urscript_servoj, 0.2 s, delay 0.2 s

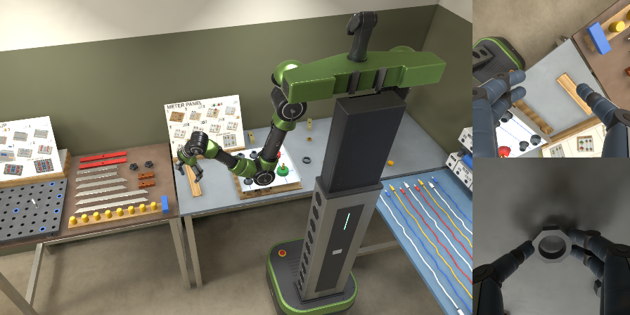R joints 35 33 48 40 -81 85, 589 -485 25, 0 0 -100, -59 -81 0, 40, tips 0 -28 144, 12 28 146, -12 29 146. L joints 86 8 126 24 -100 153, 151 634 262, 0 0 -100, 67 74 0, 64, tips 0 41 145, 12 -40 146, -12 -40 146. Torso joints 718. Base. Camera -1006 660 1423, 72 -15 -68, -22 -98 -2
servoj([0.6037, 0.5699, 0.8310, 0.7064, -1.4205, 1.4778]) # right
rq_move(174) # right
set_thumb([0.000, -0.028, 0.144]) # right
set_index([0.012, 0.028, 0.146]) # right
set_middle([-0.012, 0.029, 0.146]) # right
servoj([1.5096, 0.1403, 2.2018, 0.4193, -1.7468, 2.6678]) # left
rq_move(126) # left
set_thumb([0.000, 0.041, 0.145]) # left
set_index([0.012, -0.040, 0.146]) # left
set_middle([-0.012, -0.040, 0.146]) # left
set_torso([0.718])
set_base([0.000, 0.000, 0.0000])

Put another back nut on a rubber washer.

servoj([0.4730, 0.5057, 1.1516, 0.6984, -1.6242, 1.6144]) # right
rq_move(205) # right
set_thumb([0.000, -0.006, 0.137]) # right
set_index([0.012, 0.009, 0.141]) # right
set_middle([-0.012, 0.009, 0.140]) # right
set_index([0.012, -0.040, 0.147]) # left
